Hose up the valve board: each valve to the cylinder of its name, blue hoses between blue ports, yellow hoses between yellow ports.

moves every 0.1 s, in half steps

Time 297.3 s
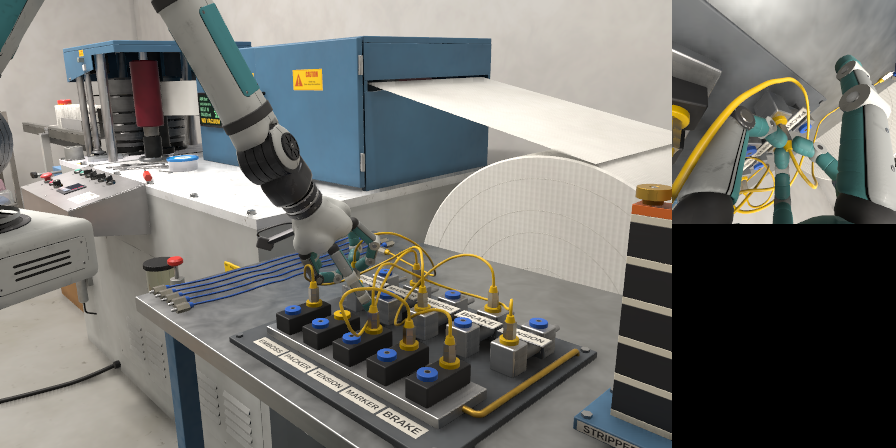C516 R506581468546583533576444534011t500492627i590471645m511512631r489511632l409471645e427442433

R498504496494500511500
R498504496496500510500i499501500
R498504496496500510500t500501500i500501500m494495497r507495496
R499504498496500510500t500498502i503499498m496497499r505498498l499499499
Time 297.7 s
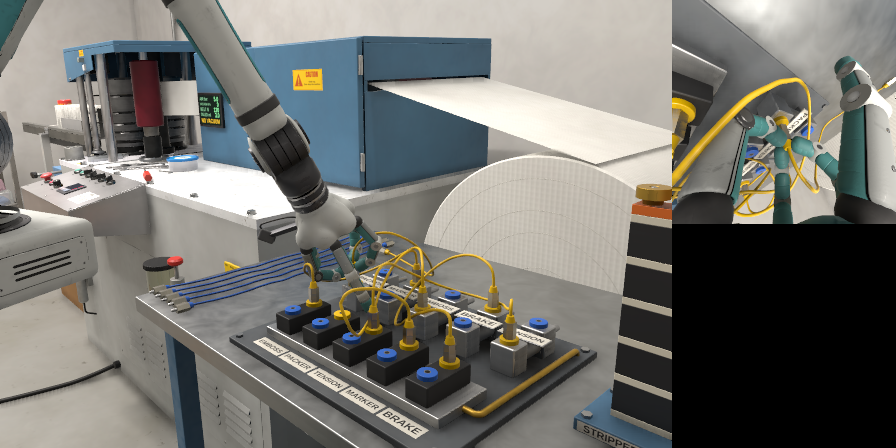C516 R506581468540587530580451536011t500491628i589471645m511511630r489511632l409471645e426442434

R500502500493500509500t500497502i507498497m497499500l496498497
R500502500493500509500t500498502i508497496m496498500l494498496
R503502501493502509500t500498501i508497495m497499500r504499498l492497495
R503502501495502509500i506498496l493498496
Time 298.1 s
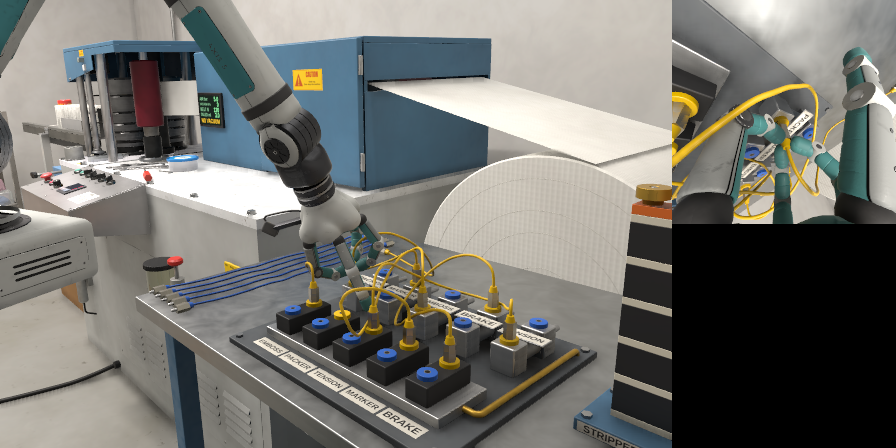C516 R506581468534591526583458537011t500488630i598468641m510510630r490511632l403468641e426442434

R503502501495500509500i506498496m497500501l494498496
R502502499493500509500l496499497
R502500499493502509500t500501500i502499499m497500501r503498498l498499499
R500500500495502509500t500502499i499500500l500500501
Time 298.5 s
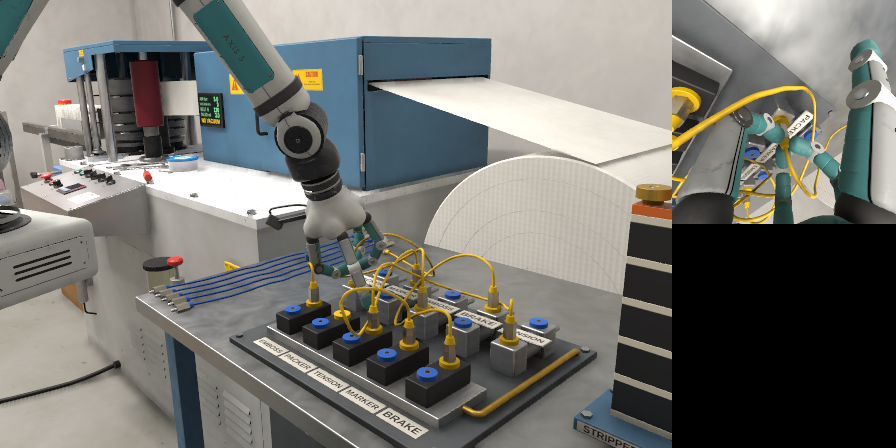C516 R507580468528594522586466539010t500488631i603467638m509509630r490511632l397467637e427443435

R502500499494502507500i498501501m497500500r504497498l502501502
R502500499489502511500t500503498i498501502m497499500r504497497
R500498500484502518500t500504498i497501502r504496497l499500499
R498496501481502521500t500504497i496501503m497498499r505496496l501500500
